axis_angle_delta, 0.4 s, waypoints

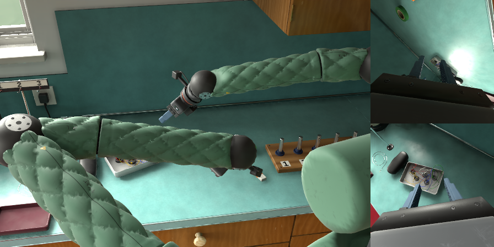R 871 135 189, 49 46 -74, 68 -73 1, 58. L 616 46 168, 73 -3 -68, -37 82 -43, 40. Camera -200 372 889, 80 -22 -56, -28 -96 -2

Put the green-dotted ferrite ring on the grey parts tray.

right position: -1.6 -1.6 4.7; rotation: -0.48 0.72 0.50 0.2
left position: 0.0 0.0 0.0
